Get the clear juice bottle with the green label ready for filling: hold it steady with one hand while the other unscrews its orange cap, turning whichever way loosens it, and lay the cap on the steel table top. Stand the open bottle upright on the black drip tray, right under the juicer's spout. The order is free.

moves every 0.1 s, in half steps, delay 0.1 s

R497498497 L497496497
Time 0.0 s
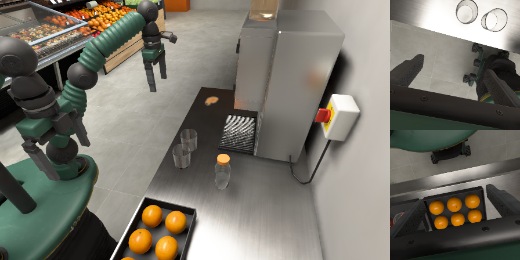C539 R416600351500600500525500597110e354565316 L459603460500600500475500403110e401575427

B501503500
B504511500
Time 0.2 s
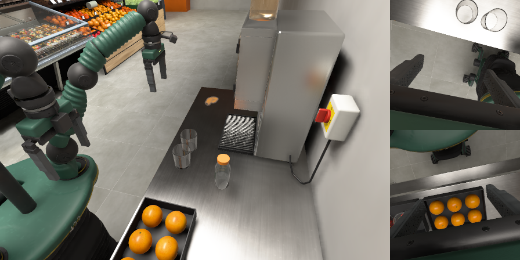C539 R416600351500600500525500597110e354565316 L459603460500600500475500403110e401575427

B507522500
B511533499
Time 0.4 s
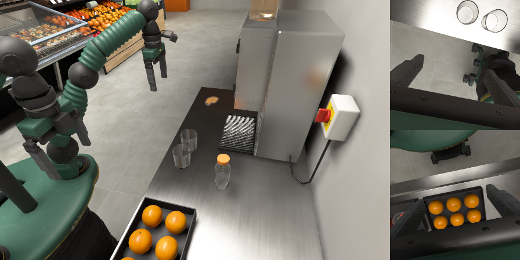C539 R417600352500600500525500597110e356565318 L460602461501600501475501403110e403575429

B514543499
R504498518 B516551500
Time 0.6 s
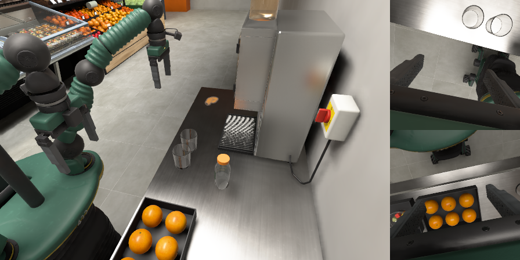C539 R422600359500600501525499597110e360565324 L465602468501600501475501403110e407575435

L501504513 B518556500
B520558499
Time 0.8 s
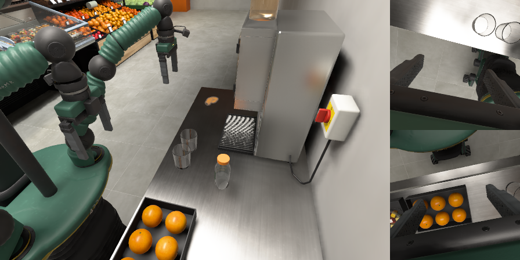C539 R429600371500600500525500597110e367565334 L472603480500600500475500403110e413576445

B520560499
B520559499
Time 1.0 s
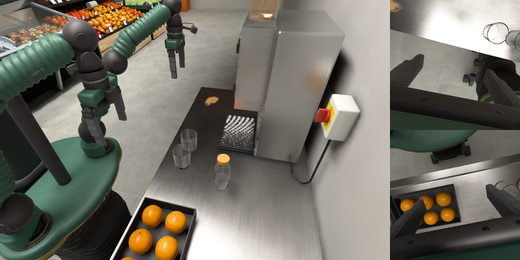C539 R439600387500600500525500597110e377565351 L482603496500600500475500403110e424575462

B519557499
B518552500
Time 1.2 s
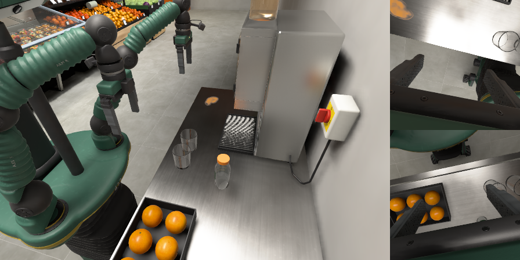C539 R445600395500600500525500597110e381565357 L488603504500600500475500403110e428575468

B515546500
B512538500
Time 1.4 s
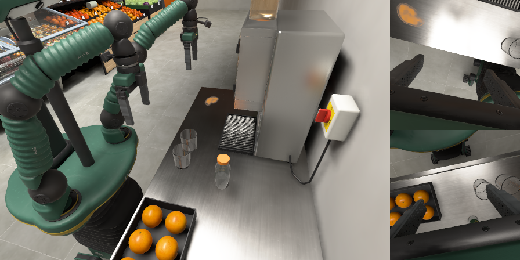C539 R452600406500600499525501597110e388565368 L495603515500600500475500403110e435575478

B509529499
B506518500
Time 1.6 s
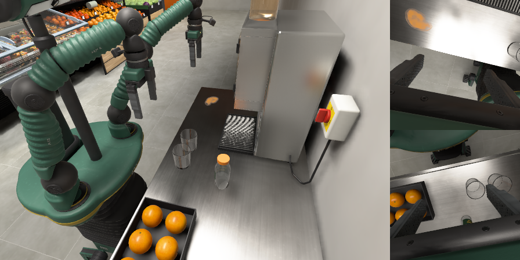C539 R456600413499600499525501597110e392565375 L500603522500600500475500403110e440575486

hold
hold
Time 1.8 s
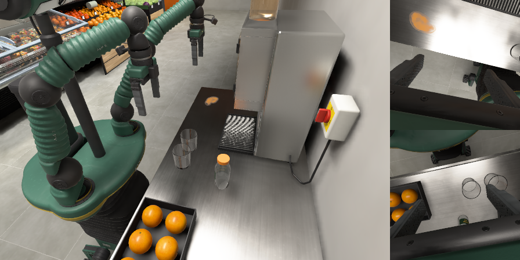C539 R458600416499600499525501597110e394564379 L502603525500600500475500403110e442575490

hold
hold
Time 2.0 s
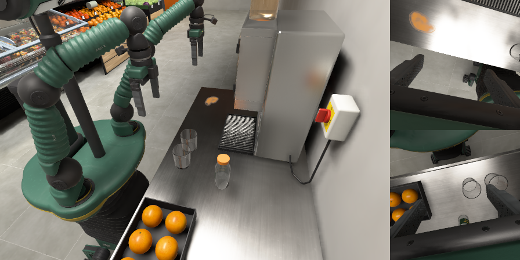C539 R457600414500600500525500597110e394564379 L501602523500600500475500403110e442574489

hold
hold
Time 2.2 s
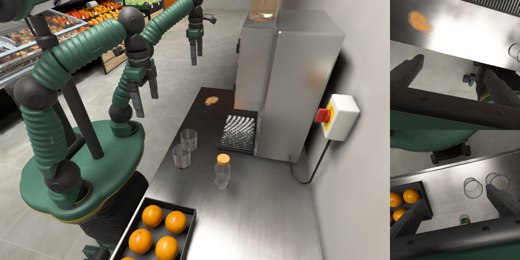C539 R457600414500600500525500597110e395565379 L500602522500600500475500403110e442575490

hold
hold
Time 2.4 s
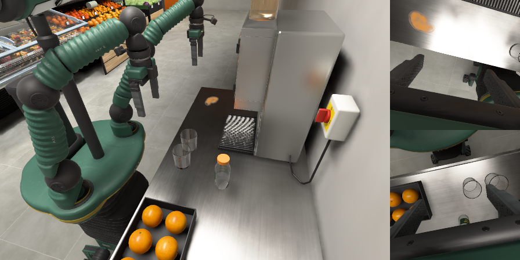C539 R457600415500600500525500597110e395565379 L501603523500600500475500403110e443575490

hold
hold
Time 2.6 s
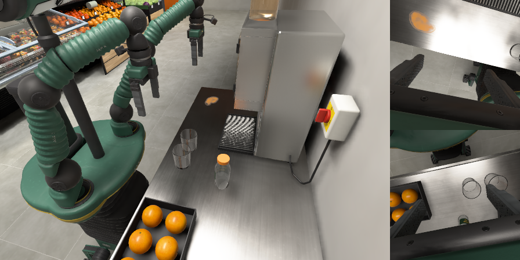C539 R457600415500600500525500597110e396565380 L501603524500600500475500403110e443575490

hold
R499494499 L497494500
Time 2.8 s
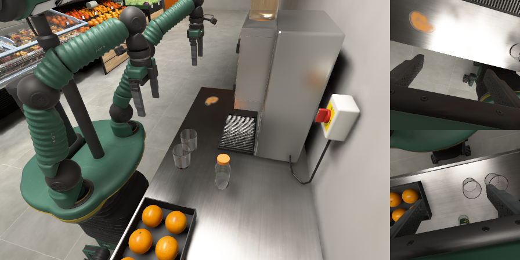C539 R457600415500600500525500597110e395565380 L501603523500600500475500403110e443575490

R497482500e503486500 L497482500e503486503
R496468499e501468501 L496466499e500468500
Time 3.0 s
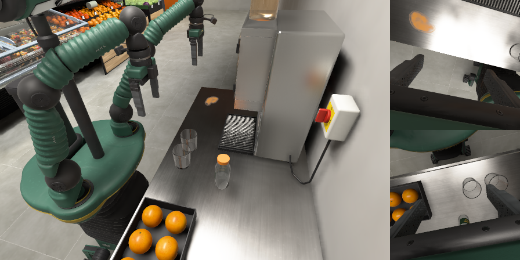C539 R457600415500600500525500597110e396565380 L501602524500600500475500403110e443575490

R496452499e503458500 L497452497e504460501
R496442499e508458503 L497442497e504460501
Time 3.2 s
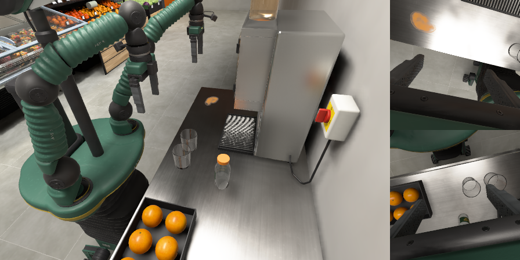C539 R457596415500600500525500597110e396562380 L501598524500600500475500403110e443572490

R497446497e507456501 L499444499e501456501
R497452497e503456500 L499450499e500454500
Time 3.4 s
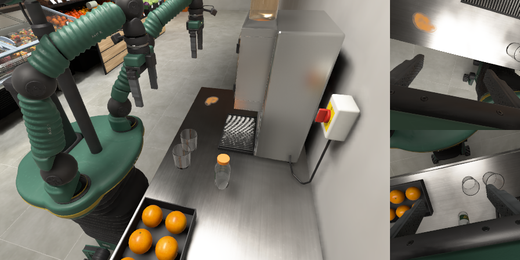C539 R457589415500600500525500597110e396557380 L501592523501600500475501403110e443568490

R497452497e503456500 L496450499e500456500
R496452499e501456501 L496450499e500456500
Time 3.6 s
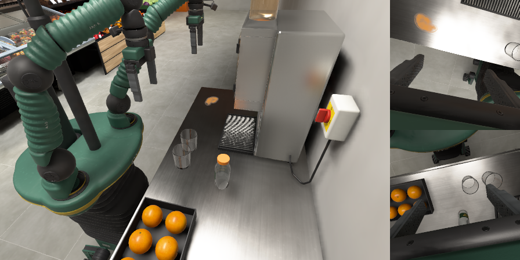C539 R457585415500600500525500597110e396552380 L501587524501600500475500403110e443563491

R496452499e501456501 L497450497e501456501
R496458499e499454501 L499458499e503458503
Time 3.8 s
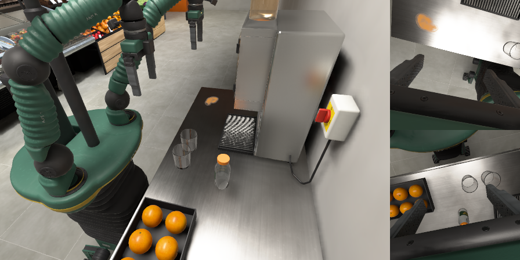C539 R457580415500600500525500597110e396547380 L501582524501600500475500403110e443558490

R497472497e497462500 L497470500e497462500
hold
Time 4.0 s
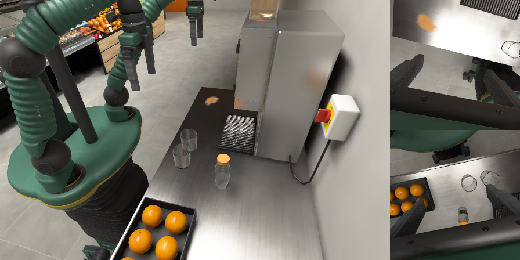C539 R457576415500600500525500597110e396542380 L501578524500600500475500403110e443553491

hold
hold
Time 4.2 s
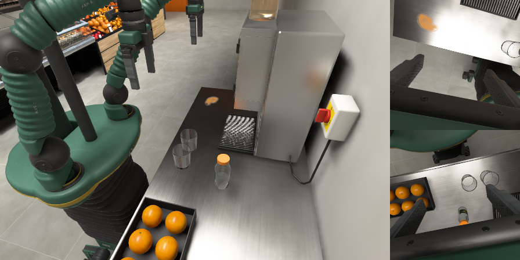C539 R457575415500600500525500597110e395539380 L501578524500600500475500403110e443550490

L497496497
hold
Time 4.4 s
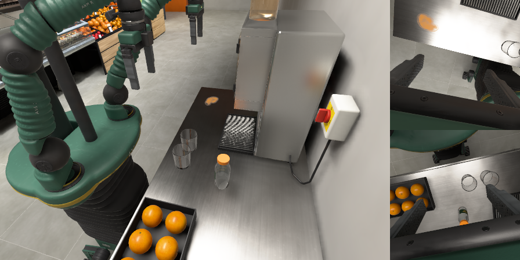C539 R457575415500600500525500597110e395540380 L501578524500600500475500403110e443550490

R496496499500500500470 L496496496500500500485
R504506496500506500500 L499506482497504497500
R518520493500514500500 L505520459493510493500
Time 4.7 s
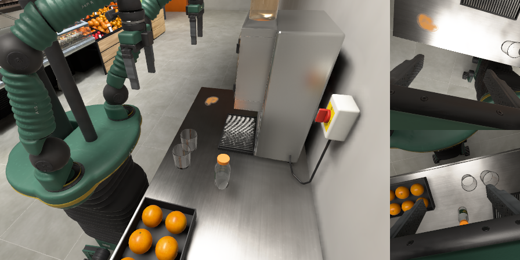C539 R457575415500600500526500597102e396540380 L501578523500600500474500403099e441549489

R534536486500524500500 L509534432487518487500
R544546482501532499500 L514546411483524483500
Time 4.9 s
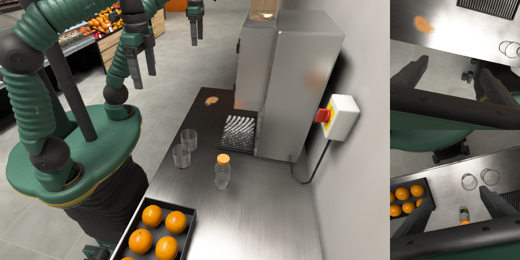C539 R459577414499600500530501595080e396540380 L502580520502600498472498404095e439548488

R550554479501536499500 L517554400482526481500
R551556481499538499500 L515556395479526481500
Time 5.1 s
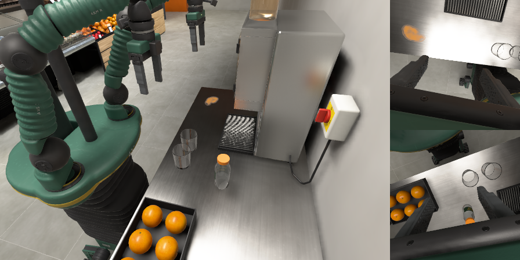C539 R464583413499600500541500591080e398540379 L503586511507599491463495407095e432544484

R553554482499538499500 L517556397479526481500
R554554484500536497500 L517554400480528480500
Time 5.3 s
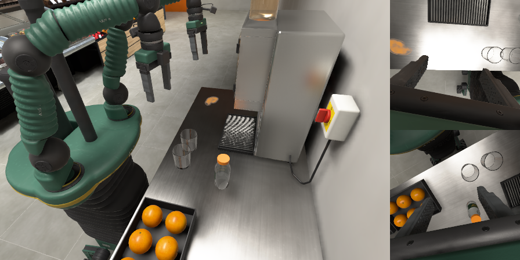C539 R471590410499600499556501583080e403542379 L505594498514597481452490413095e425541479

R554556484501536499500 L515554398480528480500
R553556482501538499500 L514556397479526481500
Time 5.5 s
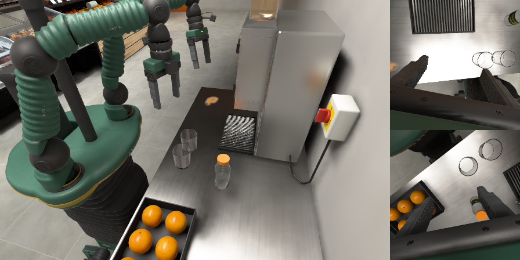C539 R476595409499600499564501577080e405542379 L507599490517595475445488417095e423540477

R553554479500538497500 L514556400479526481500
R553554482500536497500 L515558401480526480500
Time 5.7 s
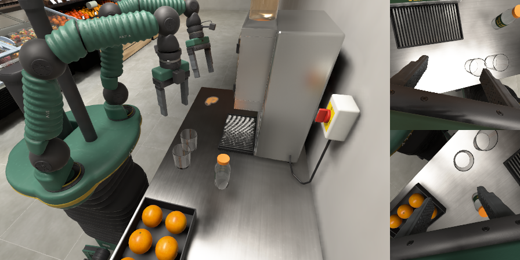C539 R483603407499600500576501565080e412544380 L509607477521591464434486426095e421540475

R553554482500536497500 L514560403480526480500
R553554482499536499500 L512560404480526483500
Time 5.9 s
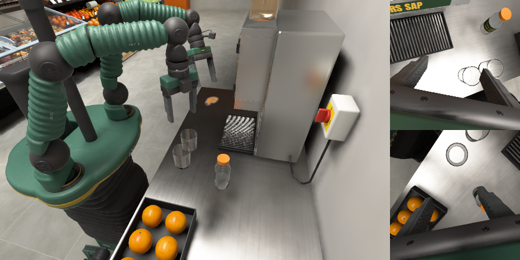C539 R487607405499600500582501557080e414545380 L510611469523588458428486432095e421540475

R553554482499538499500 L512562404480526483500
R554554484501538499500 L514562405482526481500
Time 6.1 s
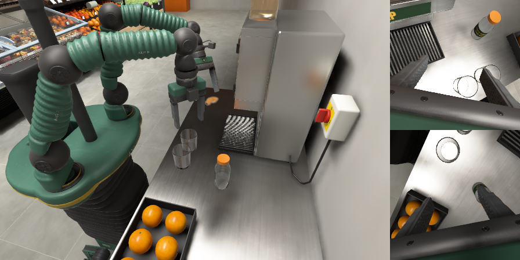C539 R493613404499600499589501545080e419548380 L512618459523583450421486440095e422540475

R554554484501536499500 L512564407482524481500
R551556481500536497500 L511566408482524481500
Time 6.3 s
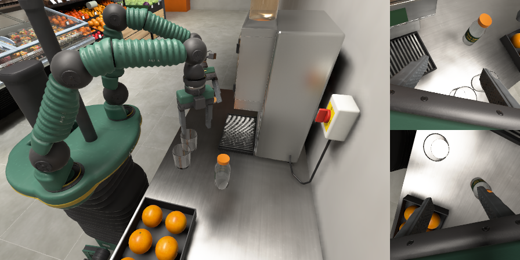C539 R499620402499600500595501532080e424551380 L513625449523578442415487448095e426541476

R551556481500536497500 L509568410482524481500
R551554484500536497500 L511570411483524483500
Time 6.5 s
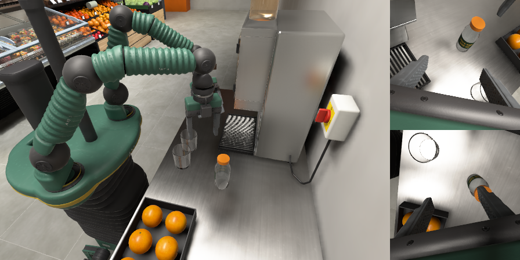C539 R505626400499600500598501519080e429555381 L515633439523573435410489457095e432543478

R554554484500538497500 L512570412482524484500
R553554482499538499500 L511570414482524484500
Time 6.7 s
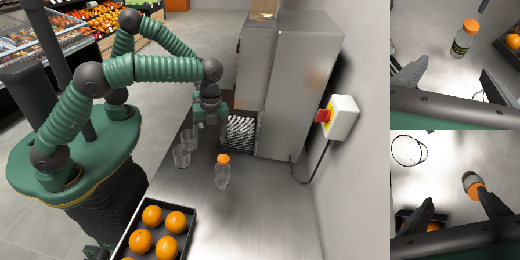C539 R511632398500600500600500505080e434559381 L516640430521567429406492466095e440546480

R544546485500532500500 L508560425485520484500
R531534489501522499500 L506544441487514487500
